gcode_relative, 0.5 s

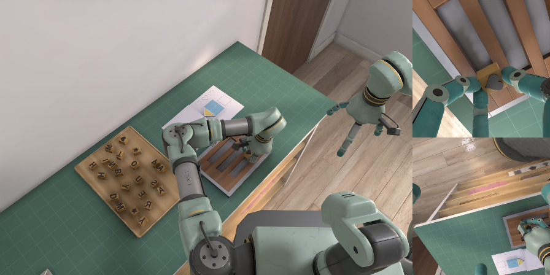R 423 -181 306, 0 0 -100, 0 100 0, 142, tips 0 -82 147, 71 41 147, -71 41 147. L 483 63 55, 8 9 -99, 66 75 12, 18, tips 0 34 147, 7 -5 146, -7 -5 147. Base. Camera -81 235 1046, 54 0 -84, 1 -100 1

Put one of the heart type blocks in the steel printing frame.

T2 G91 G1 X-2.4 Y-1.2 Z-14.8 A0.3 B-0.5 C-0.7 S3.7
